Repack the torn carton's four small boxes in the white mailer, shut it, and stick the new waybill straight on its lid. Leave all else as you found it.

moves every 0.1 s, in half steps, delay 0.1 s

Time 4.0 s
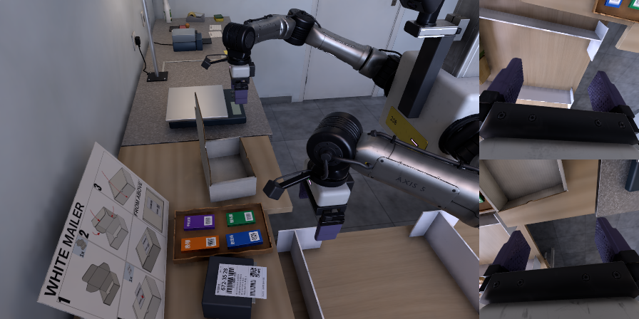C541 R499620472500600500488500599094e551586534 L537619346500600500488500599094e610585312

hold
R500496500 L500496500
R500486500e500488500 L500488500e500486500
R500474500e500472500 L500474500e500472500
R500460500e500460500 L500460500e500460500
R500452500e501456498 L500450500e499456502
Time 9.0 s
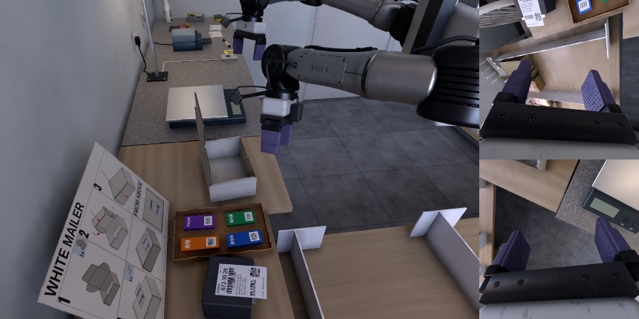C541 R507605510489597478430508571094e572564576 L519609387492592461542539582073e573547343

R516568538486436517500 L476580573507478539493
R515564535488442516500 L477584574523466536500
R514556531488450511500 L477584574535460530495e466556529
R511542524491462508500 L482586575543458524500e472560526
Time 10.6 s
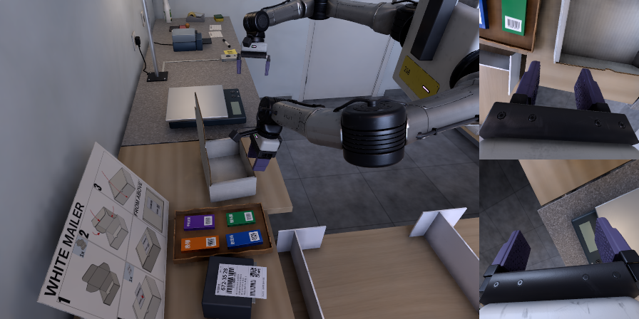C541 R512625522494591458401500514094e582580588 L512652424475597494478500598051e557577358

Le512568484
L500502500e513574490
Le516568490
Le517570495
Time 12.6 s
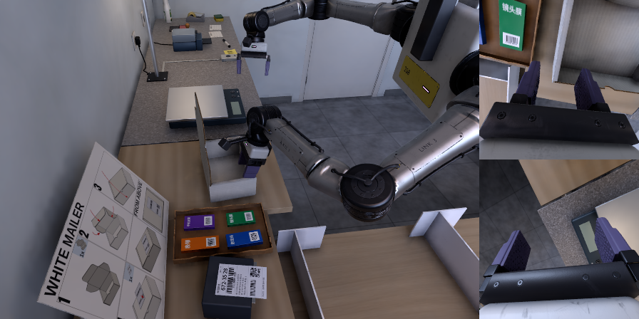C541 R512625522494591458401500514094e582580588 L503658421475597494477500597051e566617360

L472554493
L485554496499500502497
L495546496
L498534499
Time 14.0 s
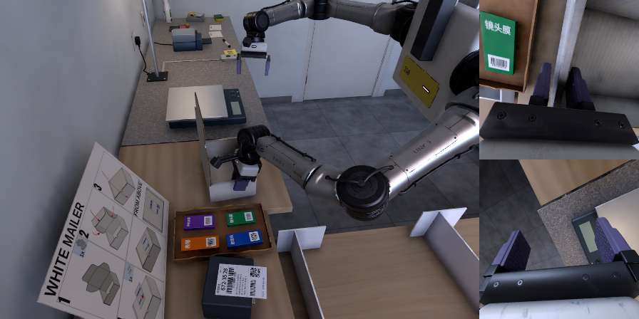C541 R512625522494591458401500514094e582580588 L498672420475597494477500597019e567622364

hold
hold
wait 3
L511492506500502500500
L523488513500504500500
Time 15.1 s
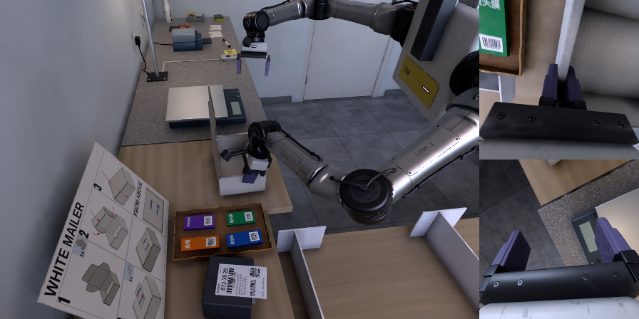C541 R512625522494591458401500514094e582580588 L508670425475597496485500599009e568623363

L549508531500512500500
L534514522502508501525
L517510511
L505504504501502498500
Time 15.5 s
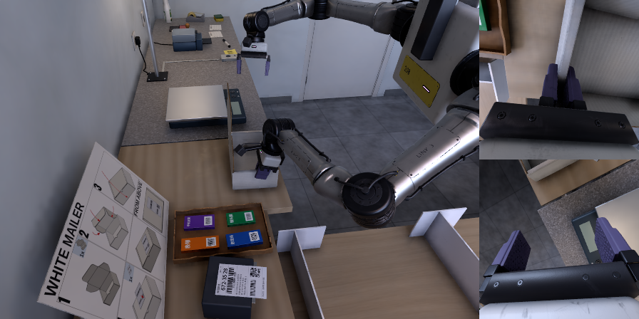C541 R512625522494591458401500514094e582580588 L517672431474596498492500600009e570625362

hold
hold
hold
hold
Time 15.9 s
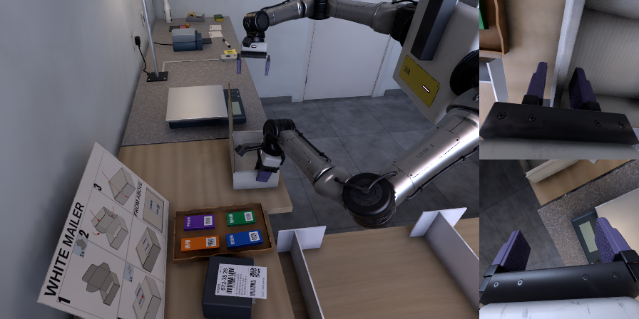C541 R512625522494591458401500514094e582580588 L517672431475597498493500600034e570625362

hold
L500488500
L500472500
L498454499
L499444494
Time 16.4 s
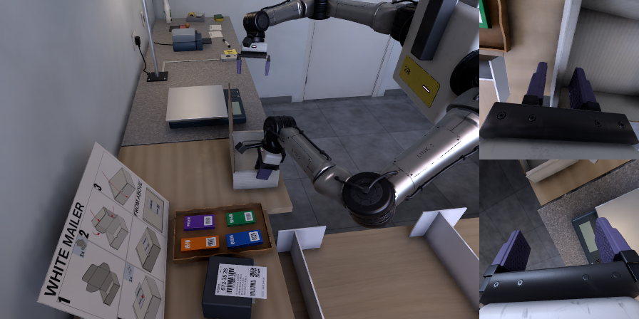C541 R512625522494591458401500514094e582580588 L517669431475597498493500600034e570625362

L502448481
L507466462
L510486439e521482445
L512498420
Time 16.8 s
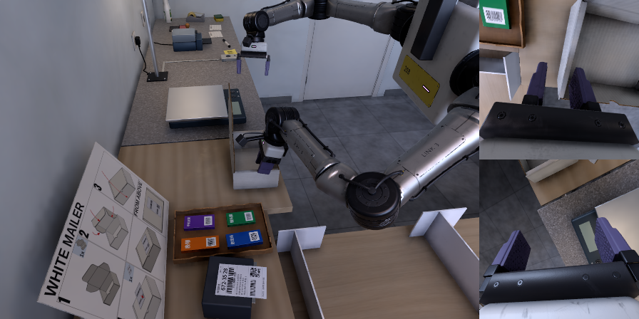C541 R512625522494591458401500514094e582580588 L518660426475597498493500600034e570621357

L509506405
L502510402500498500518
L488514412500494500500
L476516430500490500525
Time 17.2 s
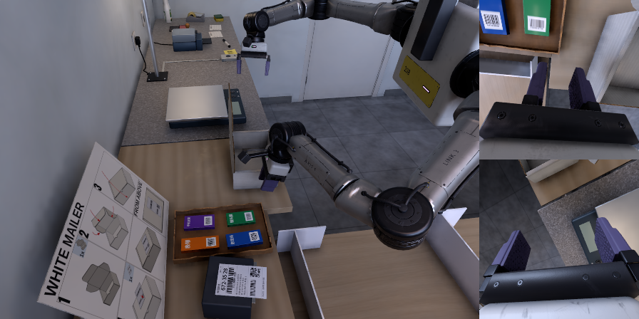C541 R512625522494591458401500514094e582580588 L519661407475597498492500600034e577618343

L473514453500490500500
L478512470500492500500
L488508486
L497502495499498502500
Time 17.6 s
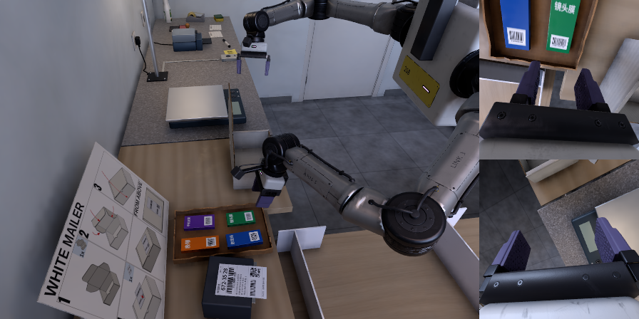C541 R512625522494591458401500514094e582580588 L514664398475597497486500599059e581617339

L500500500
hold
hold
hold
L488510498
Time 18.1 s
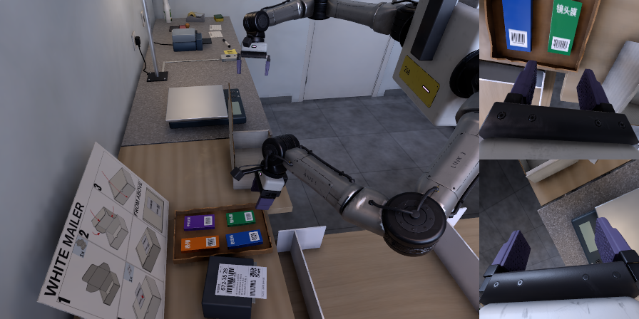C541 R512625522494591458401500514094e582580588 L514664398474597496485500599059e581617339

L474522497
L458540495
L449554493e481510531
L457562494
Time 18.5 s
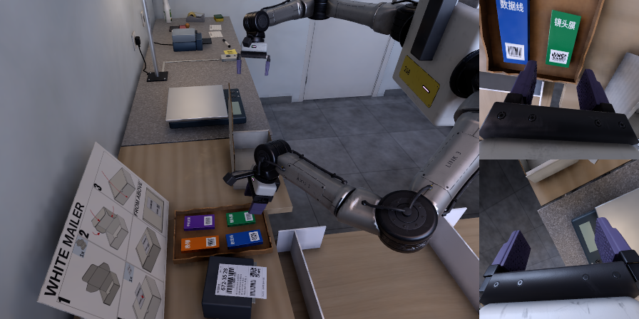C541 R512625522494591458401500514094e582580588 L508670397474597496485500599059e579619342

L468558495
L486552499
L496542499
L498524499
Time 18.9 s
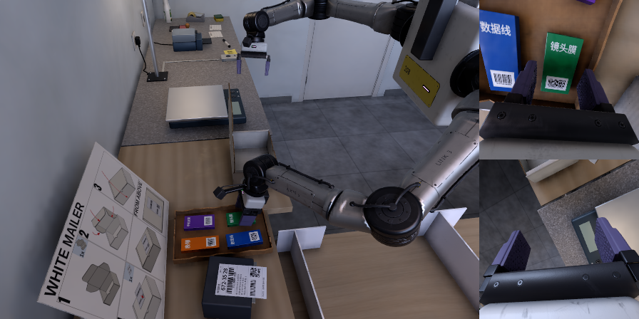C541 R512625522494591458401500514094e582580588 L502682396474597496485500599059e577623348

hold
hold
L502500501500500500478
hold
hold
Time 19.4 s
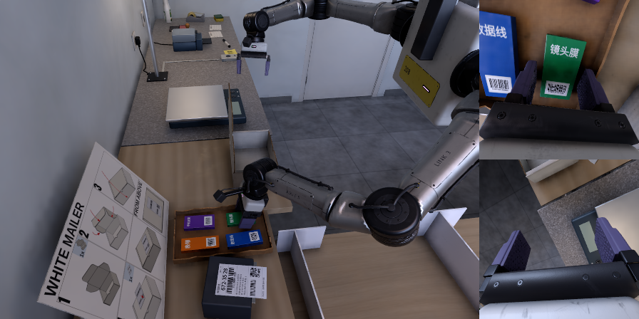C541 R512625522494591458401500514094e582580588 L502683396474597496485500599058e577623349

hold
hold
hold
hold
L500500500500500500490
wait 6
L500486500
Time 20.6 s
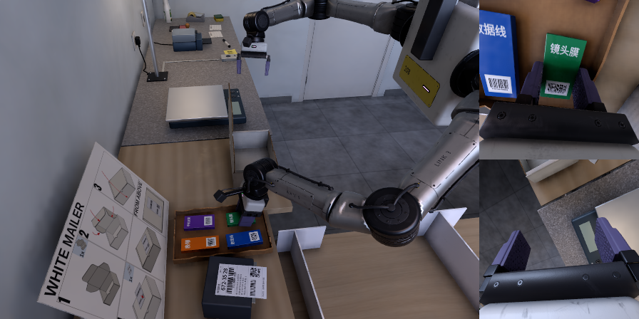C541 R512625522494591458401500514094e582580588 L502683396474597496485500599044e577623349

L500470500
L502444501
L508428503
L523418510500502500500
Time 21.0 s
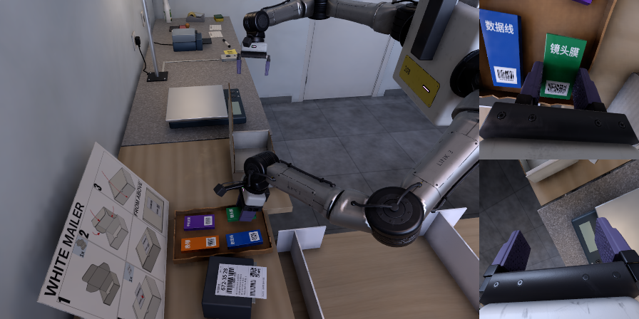C541 R512625522494591458401500514094e582580588 L502675397474596496485500599044e577621347

L541424522501506498500e503470474
L557442538501508498500
L561464549500508500500
L552482572498506499500
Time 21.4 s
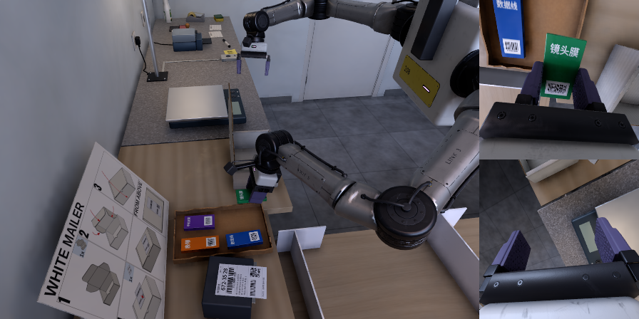C541 R512625521494591458401500514094e582580588 L511661402474597497489500599044e577616342

L533490593500504497500
L511496608501504498500
L496500612
L487502610e453512588
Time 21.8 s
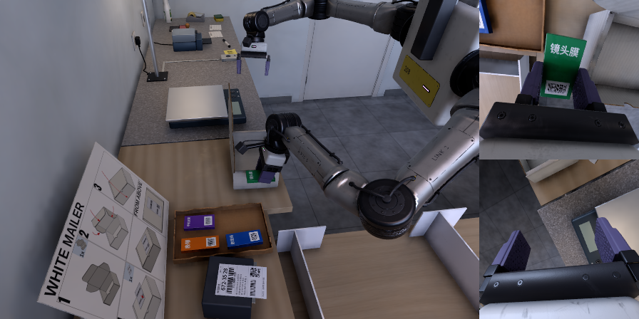C541 R512625522494591458401500514094e582580588 L517660424475597498493500600044e571620355

L484502607e453504591
L483502599
L486502586
L490502564
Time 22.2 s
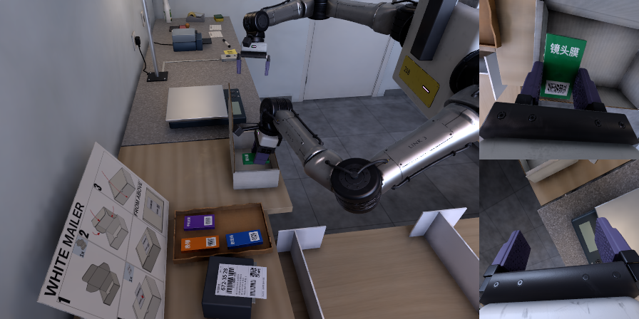C541 R512625522494591458401500514094e582580588 L514660442475597498493500600044e564621369

L492502542
L497502520
hold
hold
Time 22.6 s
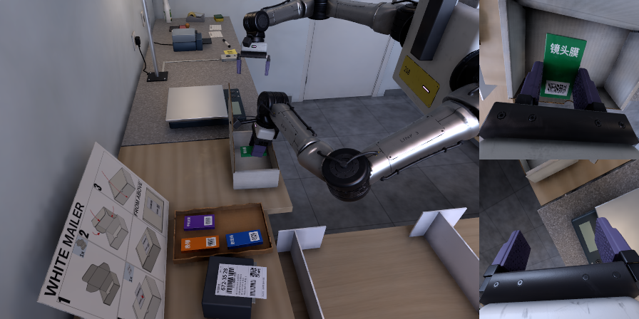C541 R512625522494591458401500514094e582580588 L513660450475597498493500600044e562621378

hold
hold
L497510500
L494524498
L491544498
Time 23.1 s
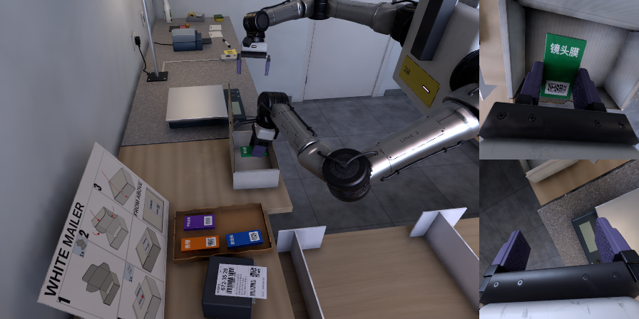C541 R512625522494591458401500514094e582580588 L513661450475597498493500600044e562621378

L490556497
L490558500
L493554499
L496550499e507514508
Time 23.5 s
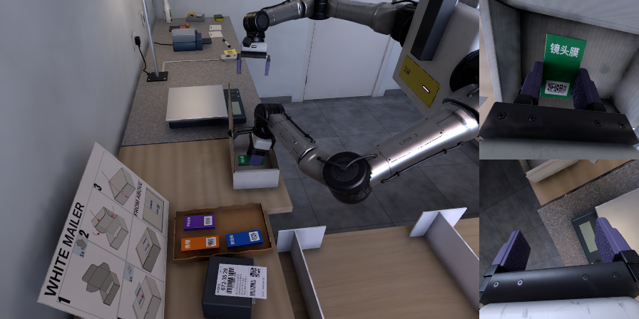C541 R512625522494591458401500514094e582580588 L511671449475597498493500600044e564625380

L498548499499498502500e508512506
L500540500
L500532500500500500513
hold
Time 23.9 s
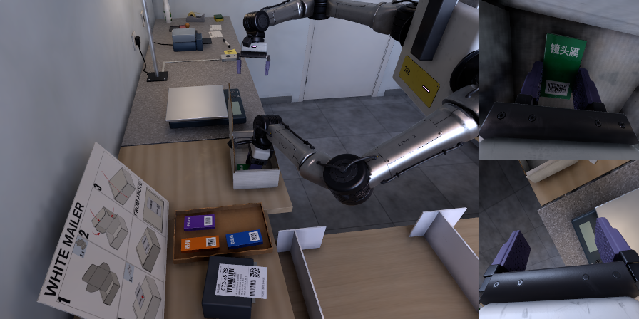C541 R512625522494591458401500514094e582580588 L510681449474597498492500600044e565628381

L500506500
hold
hold
hold
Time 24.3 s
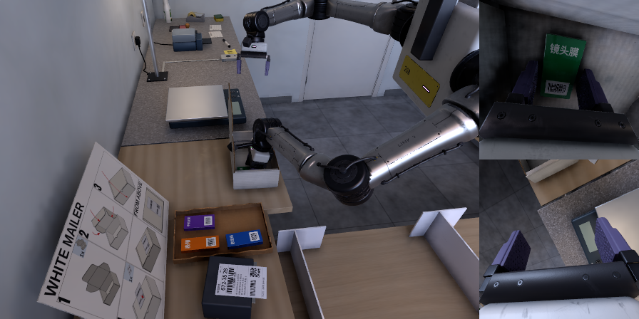C541 R512625522494591458401500514094e582580588 L510683449474597498492500600057e566629382

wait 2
L500484500
L500466500
L503438500
L508420499
